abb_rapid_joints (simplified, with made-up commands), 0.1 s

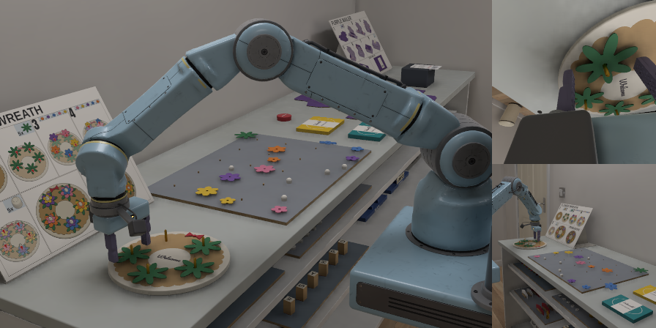R joints -33 56 5 72 -21 61 28, 578 369 36, 0 0 -100, -10 -99 0, 72. Torso joints 492. Base. Camera -146 1094 563, 49 -81 -34, -86 -51 -3
MoveAbsJ [-32.7,56.1,5.1,72.2,-21.5,60.8,28.1], v10, fine, tool0;
g_MoveTo 72.0;
Set_torso [491.9];
Set_base [0.0,0.0,0.0];

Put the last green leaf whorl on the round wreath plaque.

MoveAbsJ [-30.6,52.9,5.2,74.0,-21.9,62.5,25.4], v200, fine, tool0;
